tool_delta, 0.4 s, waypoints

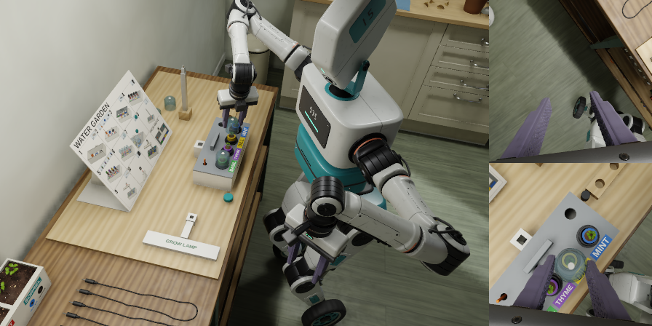R 17 968 1157, -8 96 25, 95 0 30, 47. L 192 857 513, 0 100 0, -74 0 67, 60. Base. Camera 1148, 4 71 70, 100 -6 0

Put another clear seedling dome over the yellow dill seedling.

R489500539500500500498 L500500500499499500500 B500500500
